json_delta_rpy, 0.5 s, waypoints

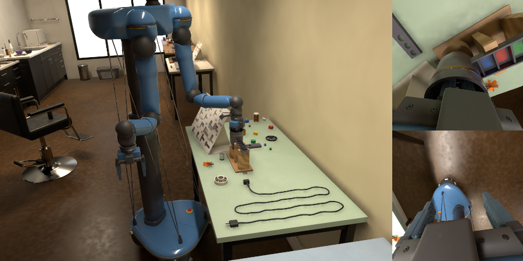R 135 -520 189, 0 0 -100, -82 -58 0, 94. L 448 91 128, 1 -1 -100, -17 -99 0, 12. Base. Camera 855 -1463 886, -36 84 -40, 93 37 -5

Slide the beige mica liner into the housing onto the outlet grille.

{"left": {"position": {"x": 0.2, "y": -0.1, "z": -15.1}, "rotation": {"roll": -0.1, "pitch": -0.1, "yaw": 0.0}, "grip": 0.07}, "base": {"forward": 0.1, "left": 0.1, "turn_left": 0.0}}
